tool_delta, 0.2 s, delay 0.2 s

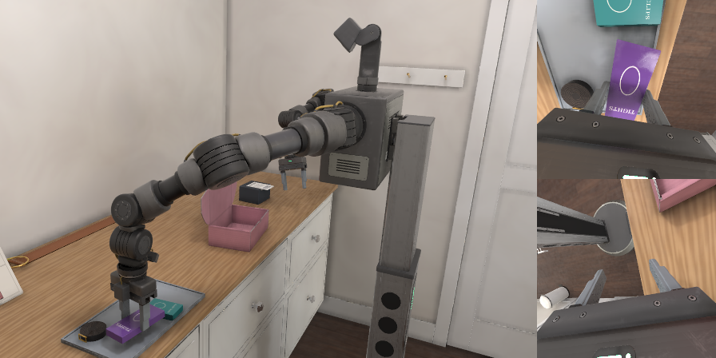R 133 547 1764, 12 93 -34, -88 26 40, 76. L -300 648 937, 0 100 0, 84 0 -54, 56. Base. Camera 708, 1 28 96, 100 -4 0

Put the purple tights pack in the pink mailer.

R499500500 L552490444500501497490 B500500500
